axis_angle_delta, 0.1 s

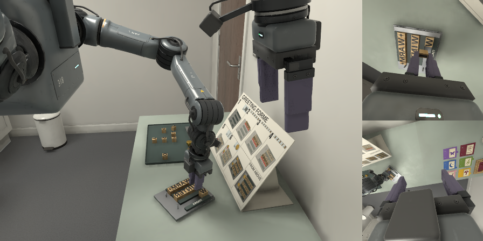R 512 -358 532, 15 -1 -99, -1 -100 1, 94. L 427 21 80, -7 12 -99, 48 -87 -14, 21. Base. Camera 348 -714 697, 4 89 -45, 100 -6 -2

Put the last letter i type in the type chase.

right position: 0.0 0.0 0.0; rotation: 0.97 -0.15 0.17 0.1
left position: 0.4 -0.8 -1.0; rotation: 0.00 0.00 1.00 2.5; gripper: 1.2
base: 0.0 0.0 0.0
